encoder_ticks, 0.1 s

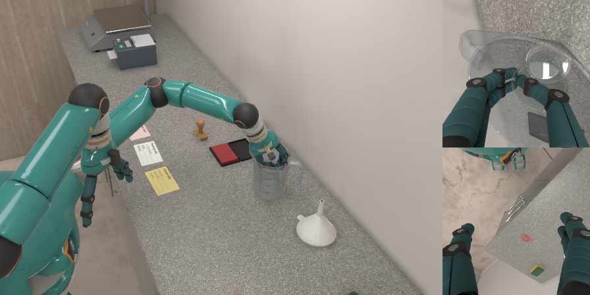R joints 158 37 -71 84 136 -106 3, 299 56 1236, 0 0 -100, 0 100 0, 126, tips 0 -75 146, 12 74 147, -12 74 147. L joints 114 103 -88 91 -97 72 -129, 555 566 1009, 38 30 -87, -72 -49 -48, 0, tips 0 7 144, 12 -6 146, -12 -5 146. Torso joints 409. Camera 779 -524 1914, -28 74 -61, 93 36 1
3849,2472,1241,3005,3601,843,2077,126,0,-75,146,12,74,147,-12,74,147,3347,3218,1047,3081,941,2873,576,0,0,7,144,12,-6,146,-12,-5,146,409

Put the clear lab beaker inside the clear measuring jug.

3849,2472,1241,3005,3600,843,2077,126,0,-75,146,12,74,147,-12,74,147,3339,3231,1045,3112,907,2847,605,0,0,-15,130,12,12,136,-12,14,136,409
